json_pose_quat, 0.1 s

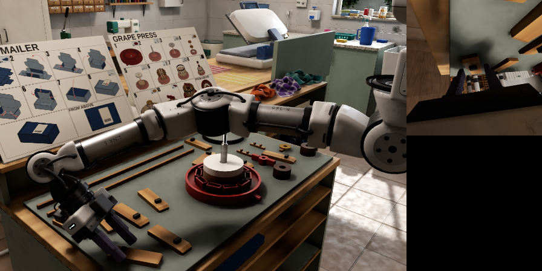R 612 352 917, -62 -33 -71, 47 -88 0, 44. Base. Camera 94 712 1412, 61 -70 -37, -75 -66 2
{"arm": {"position": [0.612, 0.352, 0.917], "rotation": [0.091, 0.898, 0.227, -0.367], "gripper": 0.044}, "base": [0.000, 0.000, 0.000]}

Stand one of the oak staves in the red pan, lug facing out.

{"arm": {"position": [0.610, 0.351, 0.912], "rotation": [0.090, 0.898, 0.227, -0.366]}}
